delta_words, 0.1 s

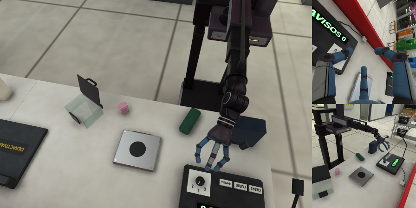R 188 725 238, -40 52 -76, -89 -43 17, 60, tips 0 -38 147, 33 19 146, -33 19 146. Camera 952, 0 82 57, 100 0 0

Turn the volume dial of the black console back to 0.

R down 28 tipaway 0 open 1t500500500i500500500m500500500
